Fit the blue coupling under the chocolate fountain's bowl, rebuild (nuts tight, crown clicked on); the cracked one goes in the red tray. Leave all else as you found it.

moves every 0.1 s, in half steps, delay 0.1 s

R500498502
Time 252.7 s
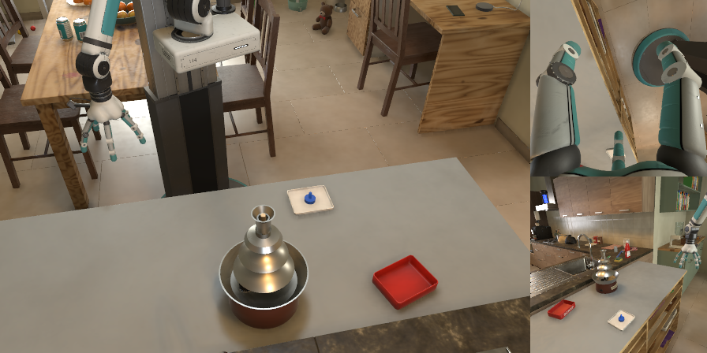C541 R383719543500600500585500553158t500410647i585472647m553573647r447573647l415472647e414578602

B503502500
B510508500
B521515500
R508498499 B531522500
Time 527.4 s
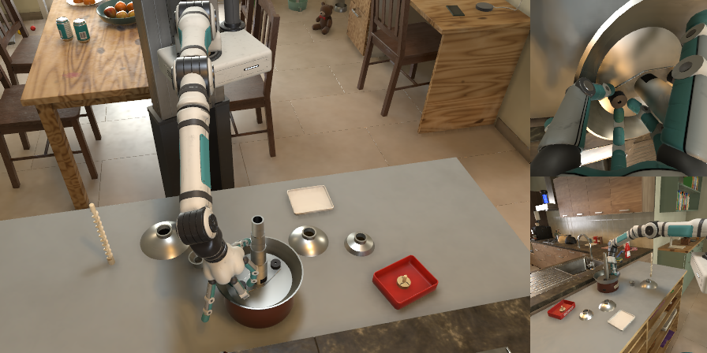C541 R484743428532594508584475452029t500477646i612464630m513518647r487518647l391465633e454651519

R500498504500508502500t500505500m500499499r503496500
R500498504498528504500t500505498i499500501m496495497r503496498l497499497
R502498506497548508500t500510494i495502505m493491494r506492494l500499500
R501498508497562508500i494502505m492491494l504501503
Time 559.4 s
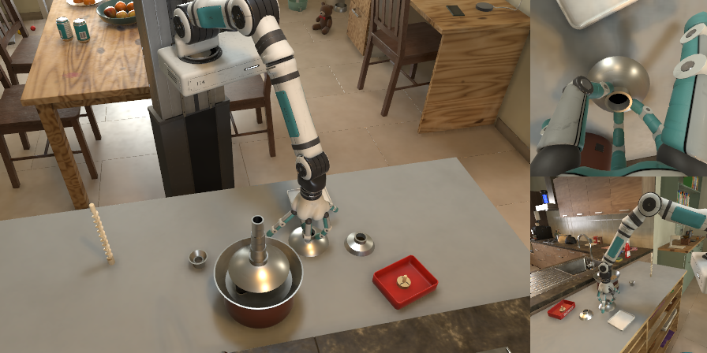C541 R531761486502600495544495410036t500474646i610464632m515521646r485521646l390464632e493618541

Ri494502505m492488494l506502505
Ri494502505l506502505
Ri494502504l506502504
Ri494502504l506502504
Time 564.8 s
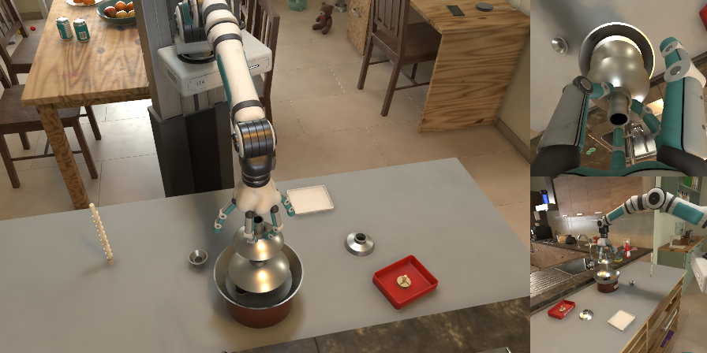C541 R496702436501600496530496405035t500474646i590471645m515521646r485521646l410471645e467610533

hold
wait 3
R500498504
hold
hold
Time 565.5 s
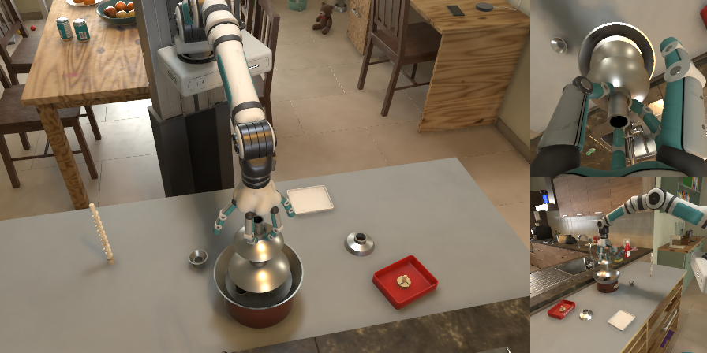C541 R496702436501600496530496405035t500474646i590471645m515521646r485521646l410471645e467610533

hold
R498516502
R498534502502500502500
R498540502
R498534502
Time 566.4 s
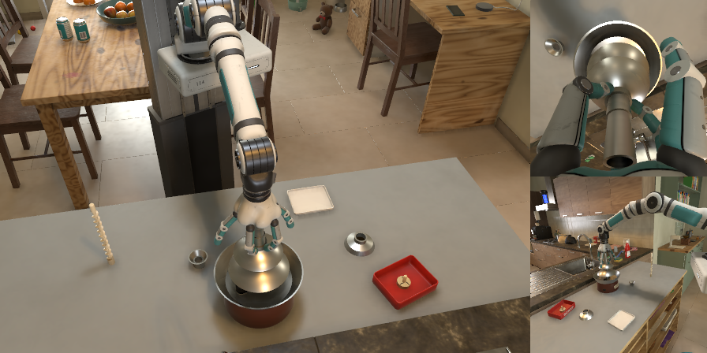C541 R495712436500600497530497405035t500474646i590471645m515521646r485521646l410471645e468615531

hold
R498498502t500512495m495491496r506491496
Rt500504499m498497499r502497499
Rt500499500m500501500r500501500
hold
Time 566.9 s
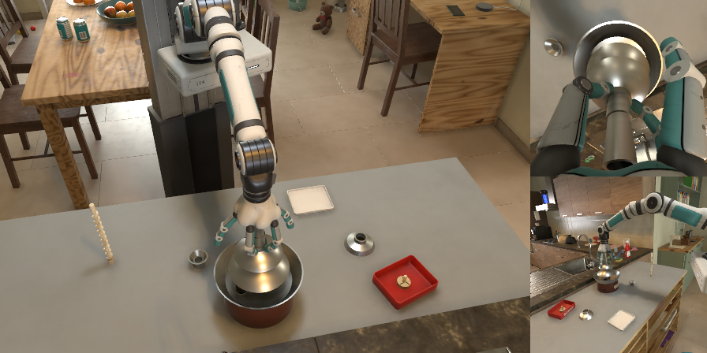C541 R495713436500600497530497405036t500474646i590471645m515521646r485521647l410471645e468615531

R500498502t500500499m500501499r499501499
Rt500500499m501501500r499501500
Rt500497500m502502500r498502500
Rt500493500i508498496m504505500r496505500l492498496
Rt500494500i513496493l487496493
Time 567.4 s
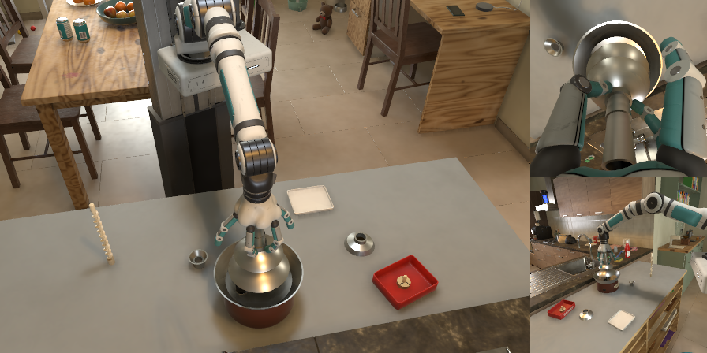C541 R496713436500600497530497405042t500471646i590471645m517523646r483523647l410471645e468615531

Rt500497500i513496492l487496492
Ri513496491l487496491
Ri511496491l489496491
Ri509497493l491497493
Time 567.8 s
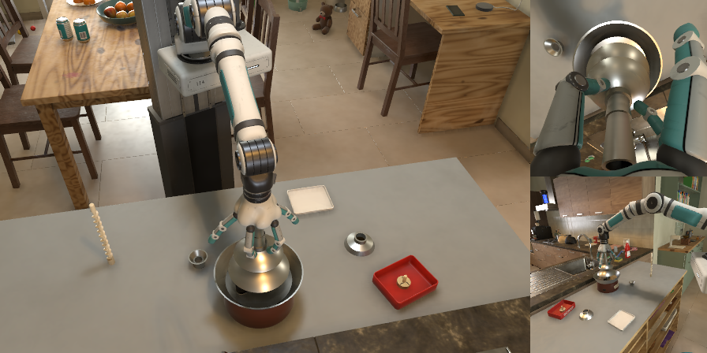C541 R496713436500600497530497405052t500466646i603467637m519527646r480527646l397467637e468615531

Rl494498495
Ri503499498
R498494502t500497500m502502500r499502500
R498472502r498502500
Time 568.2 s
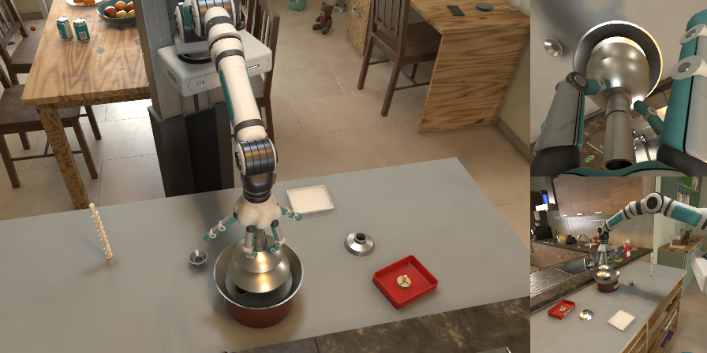C541 R496712436500600497530497405052t500466646i612463630m520527646r480528646l388464630e468615531

R498448502i501500499m502502500
R498434502r499501500
R498432504
R500432502
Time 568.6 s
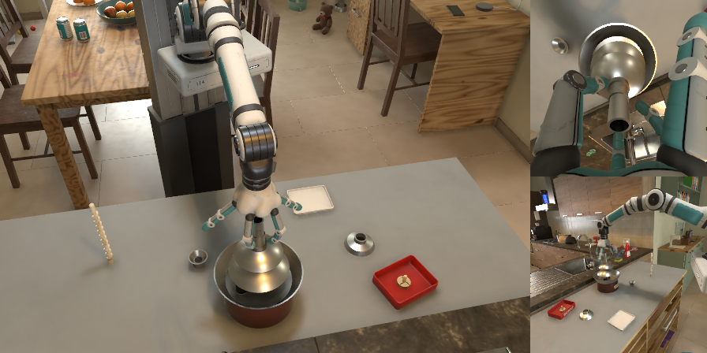C541 R495702436500600496530496405057t500463646i611464631m522530646r478530646l387464629e467611532

R502432502t500501500m499499500r501499500
R507426509t500502500
R519428516t500507498i499500500m496495498r504495498l503501502
R542474531500496500500t500499500i502499498m500501500r501500500l500500499
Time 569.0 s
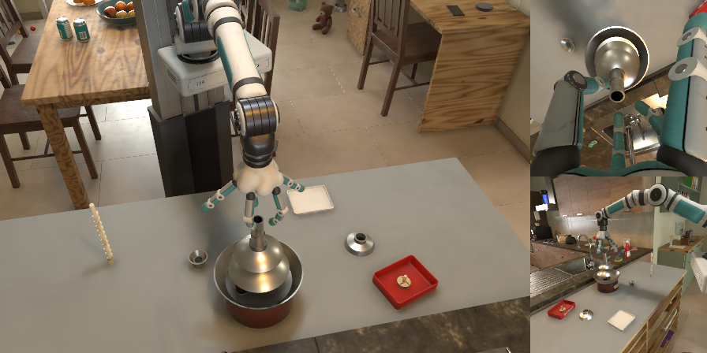C541 R497686437500600496530496405055t500465646i611464631m521529646r479529646l387464629e467606535

R563530545500494500500t500505499i501500499m497496499r503496499l501500501
R570562548500494500500t500498501m501501501r499501501l498499498
R568568548500494498500t500499501i503499497r499501501
R564570547500494498500
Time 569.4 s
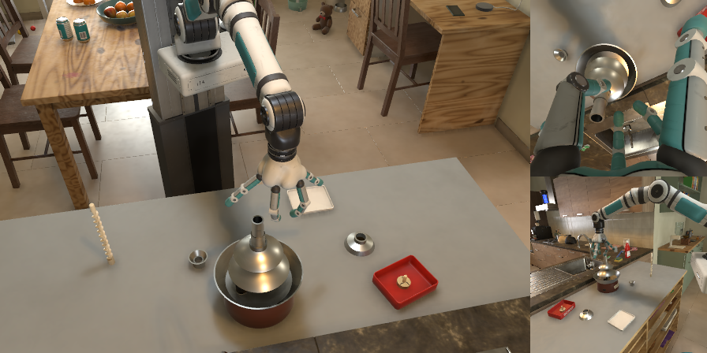C541 R509691445500600496533497406049t500468645i610465632m519526646r481526646l388464630e472604539

R564570547500494500500
R564570547500494500500i504499496
R565570545500494498500i503499497
R563570545500494498500
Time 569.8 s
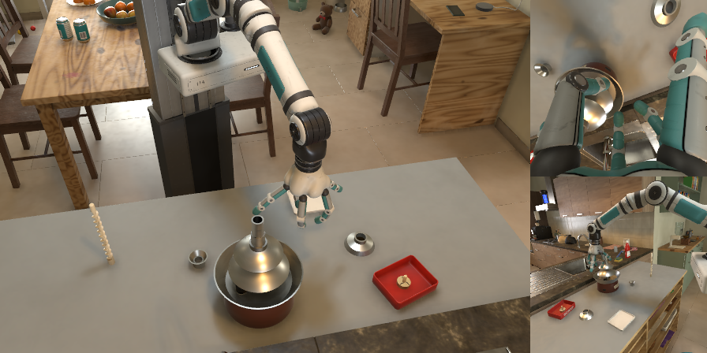C541 R524707454501600497538497407053t500466647i611464631m520528646r480528647l388463629e480606541

R562570547500494500500
R565570545500494500500
R565570545500492498500
R565570545500492498500
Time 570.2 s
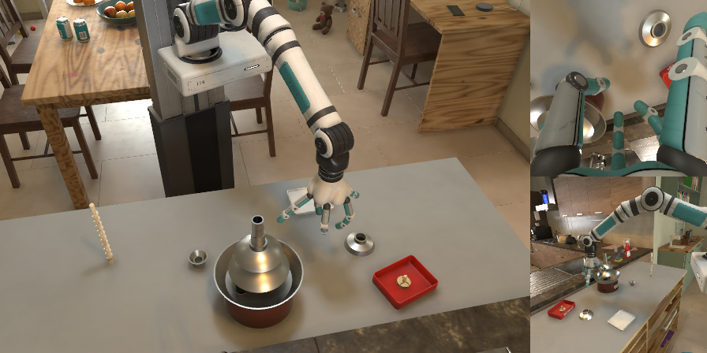C541 R539723464501600497542497409053t500466647i611464631m520528646r480528647l388463629e488612541

R565568545500494500500
R563570545500494500500
R563570545498494498500
R561566543498494498500
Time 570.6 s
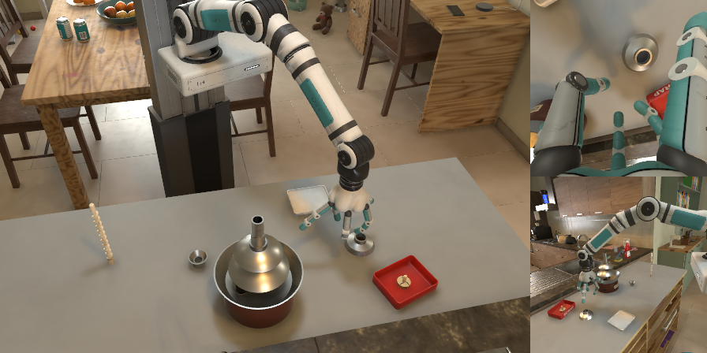C541 R555741474501600497547497412053t500466647i611464631m520528646r480528647l388463629e498623543

R557560541500494498500
R545548534
R530534522500498498500
R513516511
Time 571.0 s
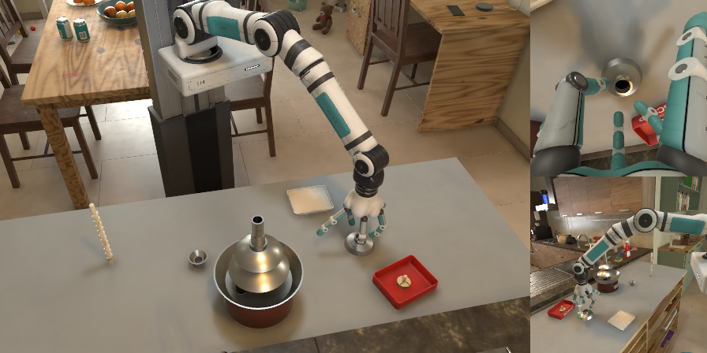C541 R567753482501600497550497413053t500466647i611464631m520528646r480528647l388463629e506634545

R502504504
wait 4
R496496500
hold
R496496500
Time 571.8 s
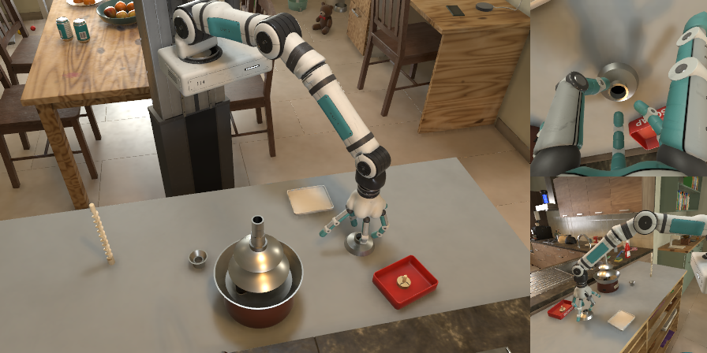C541 R569755483502600497550496414053t500466647i611464631m520528646r480528647l388463629e507636545

hold
hold
R496516500
R496532500t500502500i502499498m499499500r501498500
R496534500
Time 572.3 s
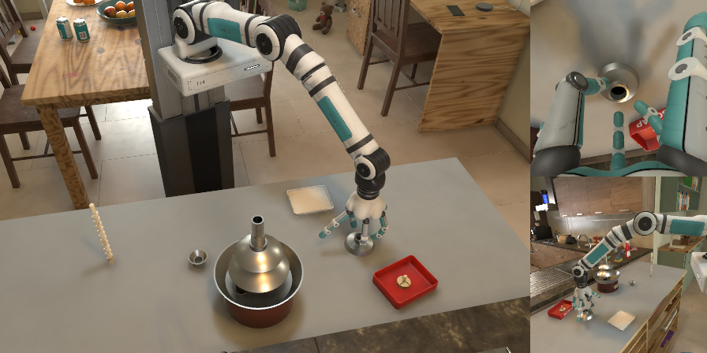C541 R568757483502600497550496414053t500466647i611464631m520528646r480528647l388463629e507637545

R498522500t500507498i500500499m497496499r504495498l502501502
R498510502t500502500i501500499m499498500r501499500l499500500
R498500502t500504499m498497499r503497499l501500501
Rt500498501m500500501r499501501l499500499
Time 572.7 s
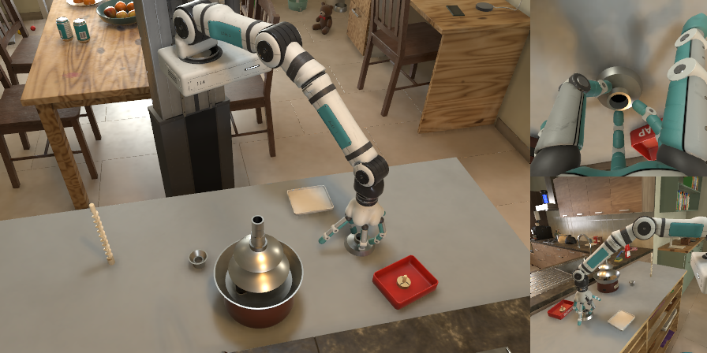C541 R568762482502600497550497414045t500470646i610464632m518525646r482525646l388464630e507642545

Rt500500501r500500501
Rt500503501m498498501r502497501
Rt500507500m496494500r504494500
Rt500505500m494492500r503495500
Rt500505500m497495500r504495500
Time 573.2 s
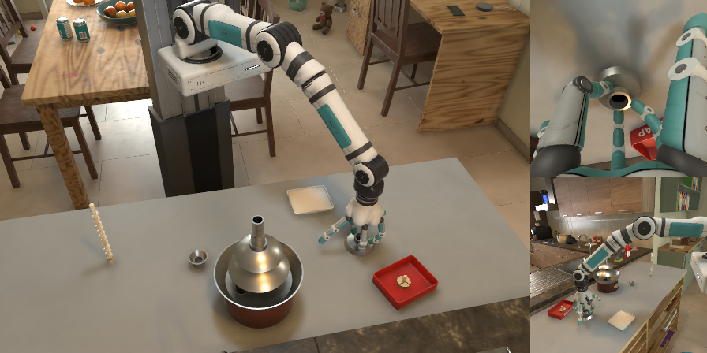C541 R568762482502600497550496414037t500474647i611464631m516522647r484521647l387464629e507642545

Rt500501500m500499500r502498500
Rt500507497i501500499m497496497r504495497l502500502
Rt500512493i498501502m494492494r506491494l504501504
Rt500512494i494502505m493492495l506502505
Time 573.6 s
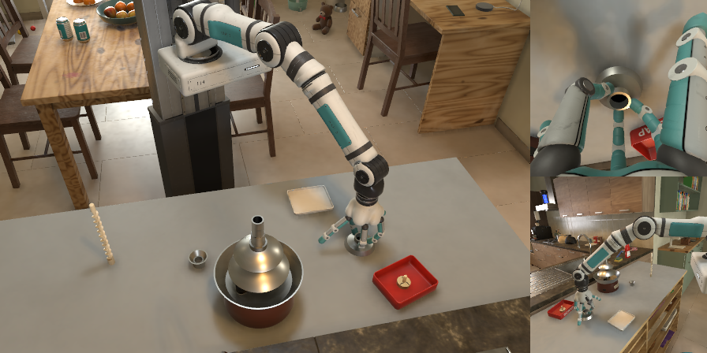C541 R568762483502600497550496414033t500476647i610464632m515520647r486519647l388464629e507642545

Rt500512494i493502506m493492495r506492495l506502505
Rt500511495i493502505l506502505
Ri494502504m494491496l506502505
Ri496501503r507492496l506502504
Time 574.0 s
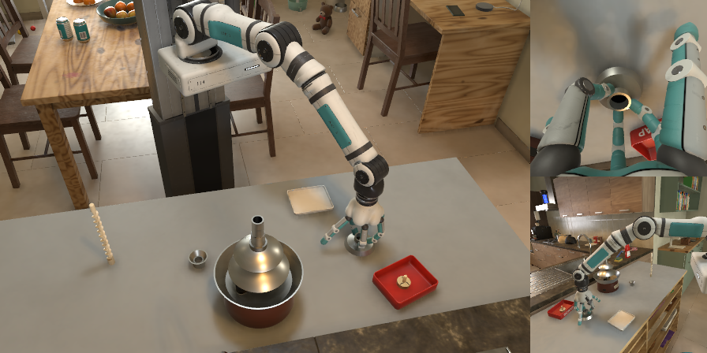C541 R568762483502600497550496414031t500477646i603467638m514520646r486519646l394466635e507642545

Ri494502504l506502504
R498488500l506502504
R496478500i498501501l507502504
R496472502i498500501l507502504
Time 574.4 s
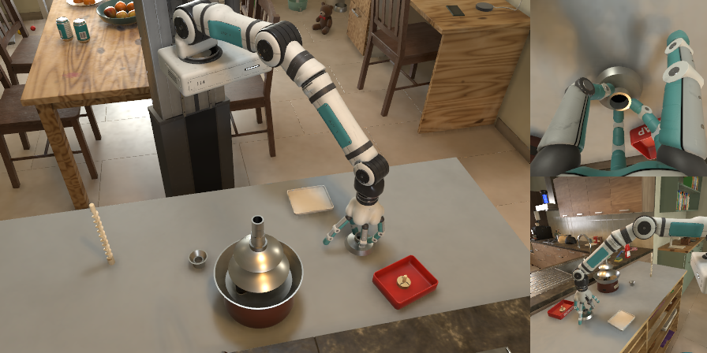C541 R569760482502600497550496414031t500477646i597469642m515519647r486519647l402468640e507641545

R496472502i498500501l507502504
R498480502i497501502l506502503
hold
hold
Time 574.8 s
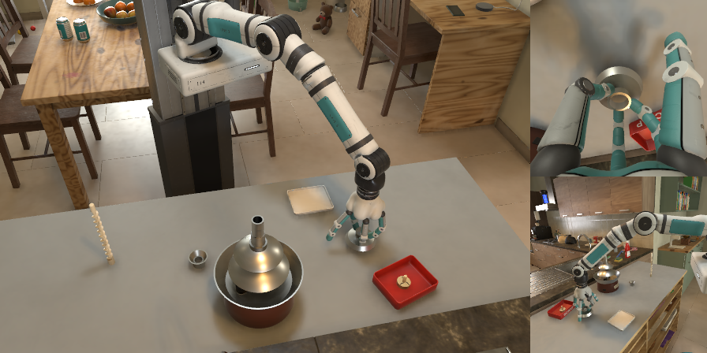C541 R568756483502600497550496414031t500477646i595469643m515519647r486519647l409470644e507637545

hold
R496460500
R492422497
R485398491t500512495i501500499m493491495r507491495
R473396486500502502500t500511495m493492495r506492495
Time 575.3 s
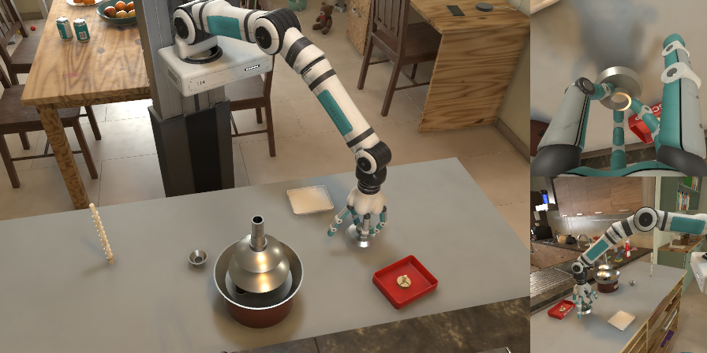C541 R568748482502600497550496414031t500477646i594470644m515519647r486519647l411471645e505631546

R466396479t500512494m492491495r507491495
R458402475502504500500i498500501m493492495r506492495
R448410468502506500500t500513494m492490495r507491495
R439416463500506500500t500511495i497501501m493491496r507492496
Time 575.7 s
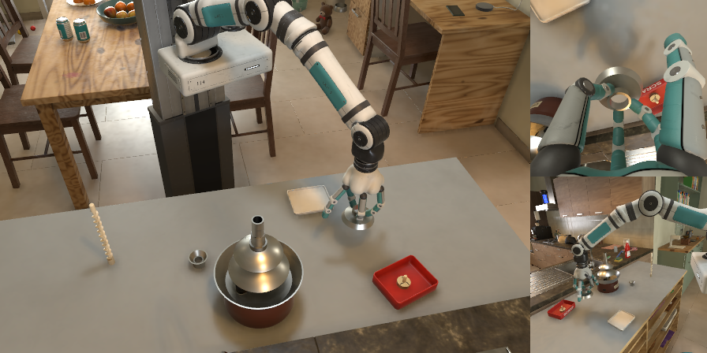C541 R561726478502600497549496413031t500477646i594470643m514520646r486519646l411471645e499616547

R431424458500506500500
R427430454500506500500m493491495r507492495
R424436452500506500500i498501501
R424438452500506500500
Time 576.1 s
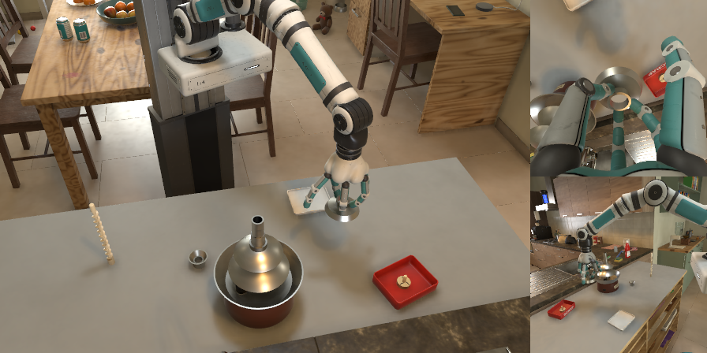C541 R549712470502600497545496411031t500477646i591471644m514520647r486519647l411471645e490607547

R422438452500506500500
R422438452500508500500
R422438450500508500500
R422440452500506502500
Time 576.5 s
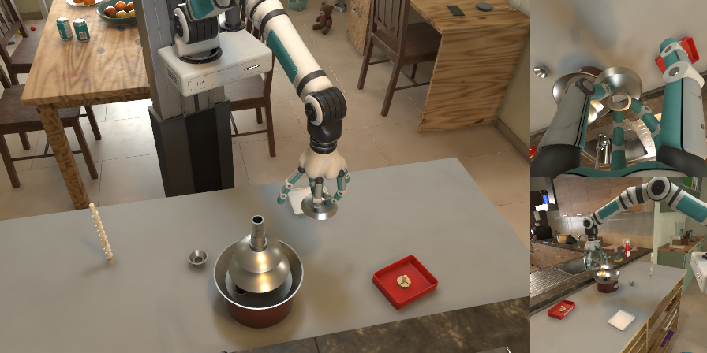C541 R530697459502600497540496408031t500477646i589471645m514519647r486519646l411471645e481601545

R422440452500506502500
R424438452498508500500
R424438452498508500500
R422444452500506500500
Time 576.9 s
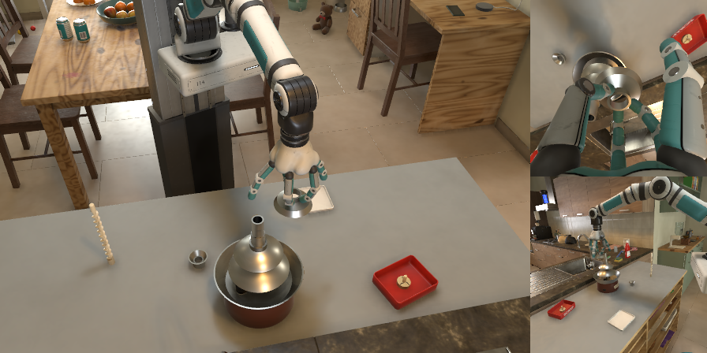C541 R514684448502600496535496406031t500477646i589471645m514519647r486519646l411471645e473600542

R424466452500506500500
R431492456500506500500
R454532472
R481560490
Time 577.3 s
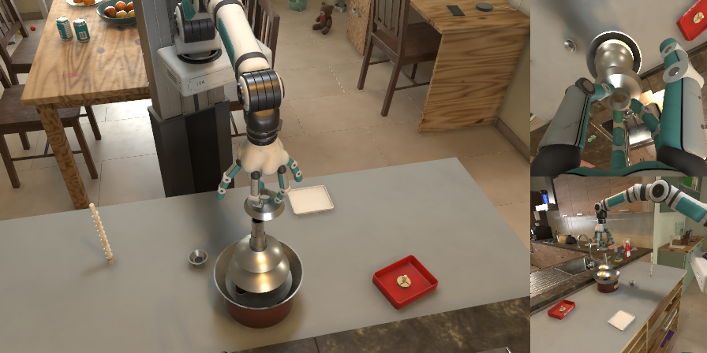C541 R497676438502600496531496405031t500477646i589471645m514519647r486519646l411471645e467603537

R496558500
R498536502t500512494m493490494
R498516504t500511495m494491495
R498504504r507493496
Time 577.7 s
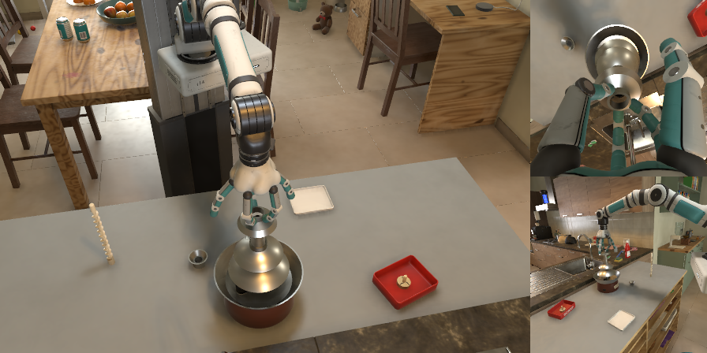C541 R495687436502600496530496405031t500477646i589471645m514519647r486519646l411471645e466607535

Rm493491495
R500498502
hold
hold
R500498504
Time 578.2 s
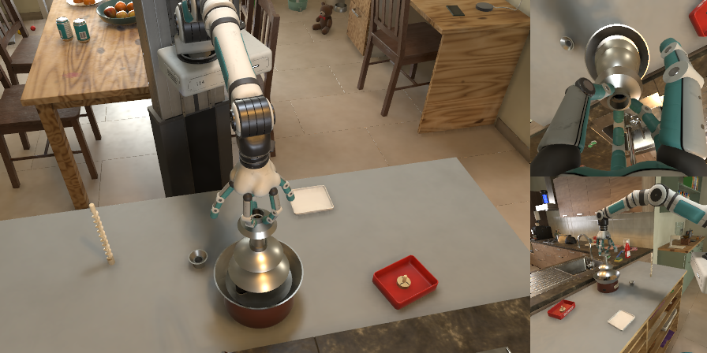C541 R495688436502600496530496405031t500477646i589471645m514519647r486519647l411471645e466607535

hold
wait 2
R498498502500502498500
R498500502502502498500
R498500502
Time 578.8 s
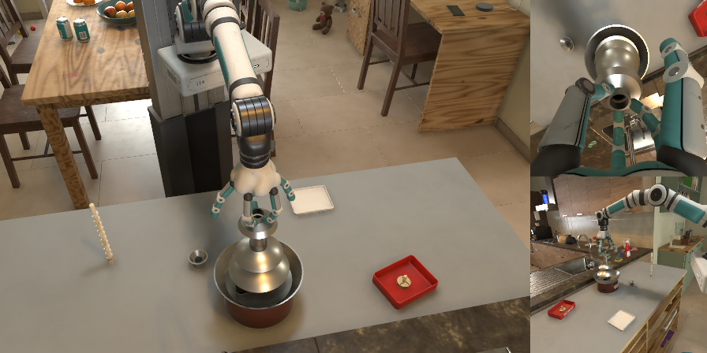C541 R495688436502600496530496405031t500477646i589471645m514519647r486519647l411471645e466606535

R498502502
R500508502
R498512504
R498508504
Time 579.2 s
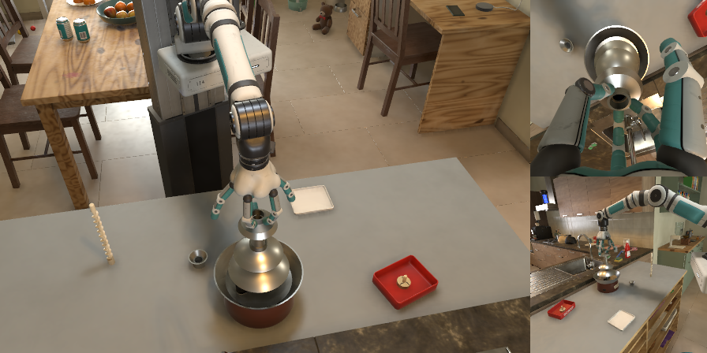C541 R495689436502600497530497405031t500477646i589471645m514519647r486519647l411471645e466607534

R498500502
hold
hold
R500514502r506492496
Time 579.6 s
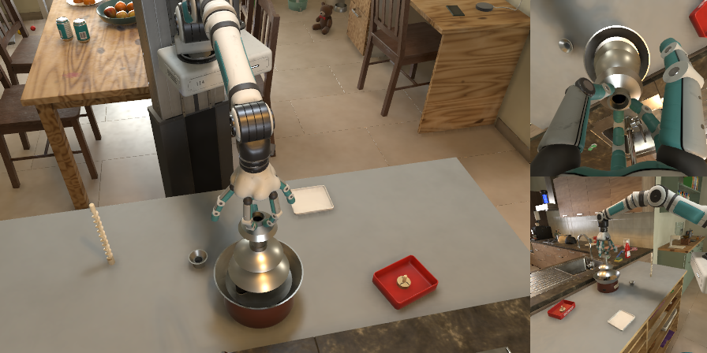C541 R495691436502600497530497405031t500477646i589471645m514519647r486519647l411471645e466608534

R498532502
R498538502
R498532502
R498524502
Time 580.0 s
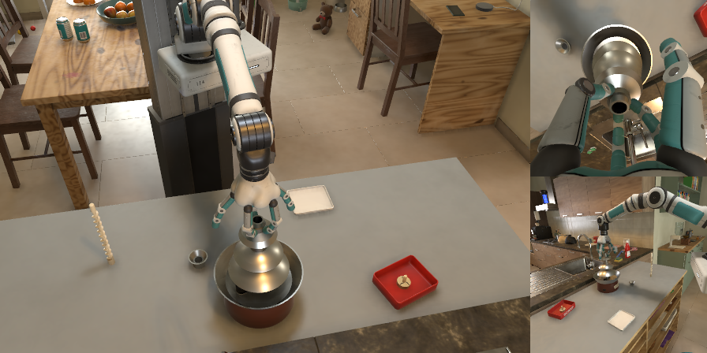C541 R495698436502600497530497405031t500477646i589471645m514519647r486519647l411471645e466609533

R498514502
hold
R500500502
hold
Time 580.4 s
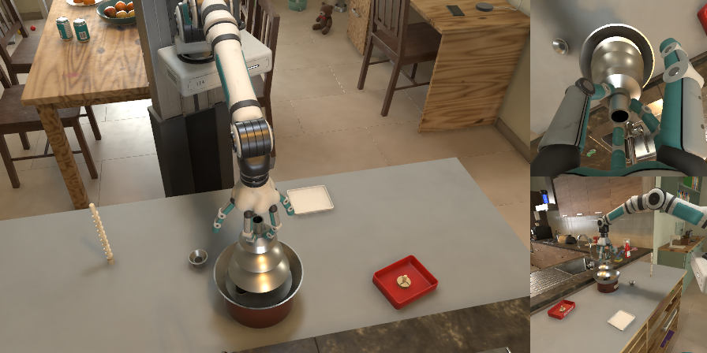C541 R495701436502600497530497405031t500477646i589471645m514519647r486519647l411471645e467611533

hold
hold
Rt500510495m494492495r506493496
Rt500505498m497496498r503497498
Rt500499500m500500501r500501500
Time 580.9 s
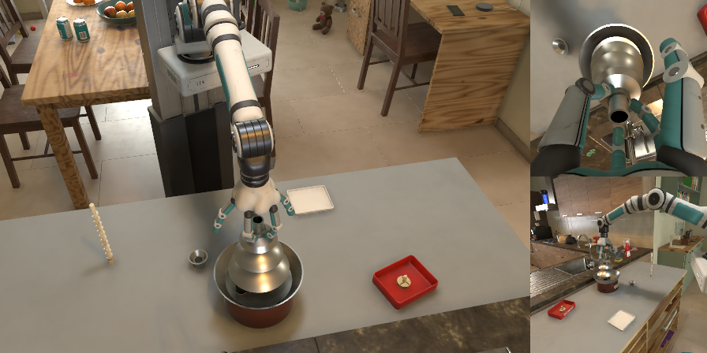C541 R495701436502600497530497405031t500476646i589471645m514519647r486519647l411471645e467611533

Rm500501500
Rt500499500m500501500r500501500
Rm500501499r499501500
Rt500498500m501501500r499501500
Rt500494499i504499498m504505499r497504499l496499498
Rt500494500i513496493r497505500l488496493
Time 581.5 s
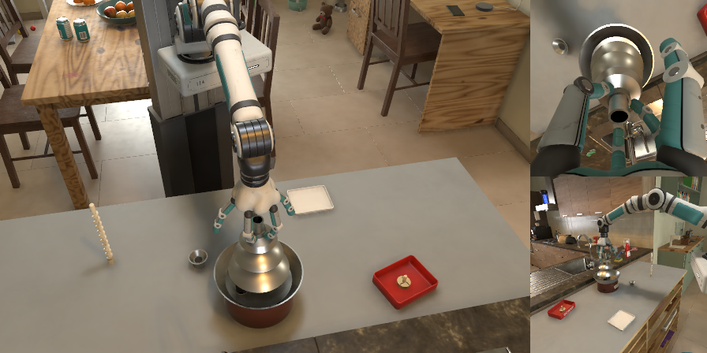C541 R495701436502600497530497405037t500474647i589471645m516522647r484521647l411471645e467611533

Ri515495490l487496492
Ri515495489l487496492
Ri512496491l489497492
Ri509497493l491497494
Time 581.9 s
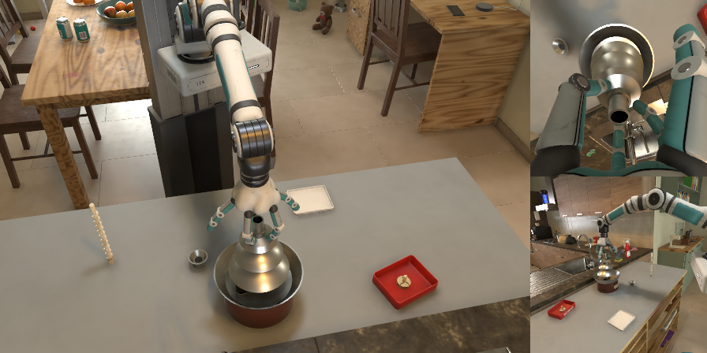C541 R495701436502600497530497405047t500469647i605466635m519526646r482525647l397467637e467611533

Ri505498496l493497494
Ri502499498l495498496
Rt500499500i503499497
R498480502t500497500m502502501r498503500
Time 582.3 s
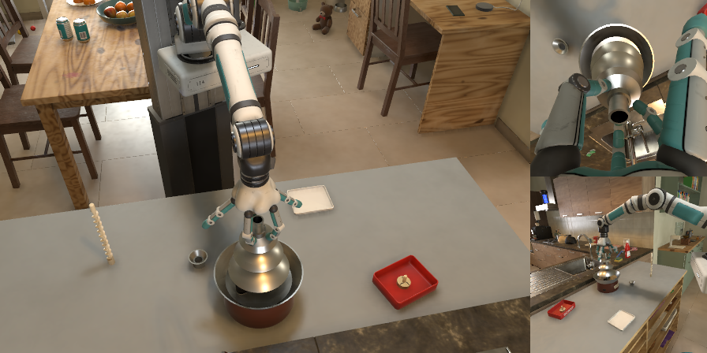C541 R495701436502600497530497405047t500468647i611464631m519526646r482526647l388463630e467611533

R498454502t500501500i502499498m500500501r501499500
R494436504t500506500m498497500r503496500
R485434507500502500500t500510500m495494500r505493500
R457456513502510500500t500506500m496495500r503495500
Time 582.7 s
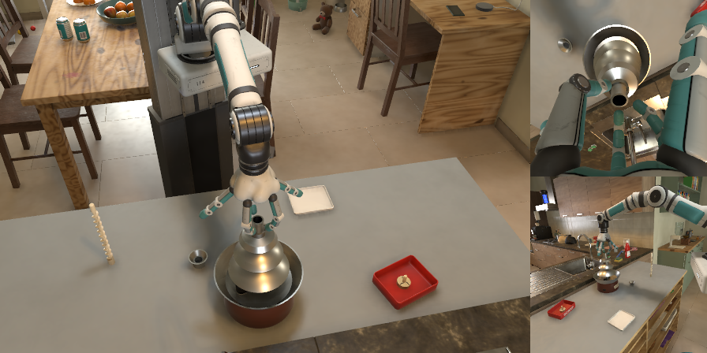C541 R495691436502600497529496404044t500471647i612463630m519525647r483524647l388463629e466608534

R420488522502518500500t500506500m497496500r503495500
R399510528502524500500t500503500m497495500r502496500
R395516528500524500500t500504498i499500500m498497498r503497498
R397516528500524500500t500500499m498498500r501499500
